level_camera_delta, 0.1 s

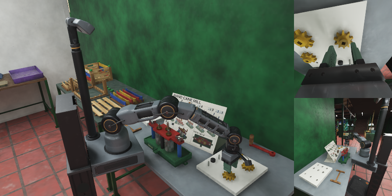R 371 828 946, -1 100 0, -79 -1 -61, 42. Base. Camera 918, -3 40 92, 100 7 0

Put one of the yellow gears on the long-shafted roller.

R499506500
